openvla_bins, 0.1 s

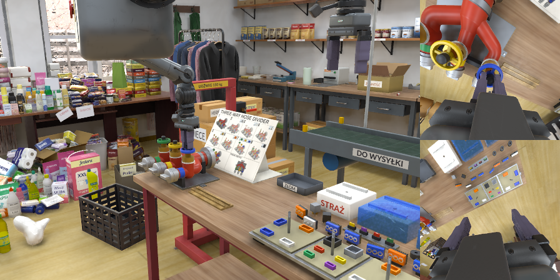R 334 -180 952, 2 97 25, 34 23 -91, 94. L -92 21 1609, 2 97 25, 80 13 -58, 17. Base. Camera 606, -2 -97 -25

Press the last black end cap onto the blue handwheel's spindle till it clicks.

128 128 128 128 128 128 255 128 131 129 128 128 128 0 128 128 128
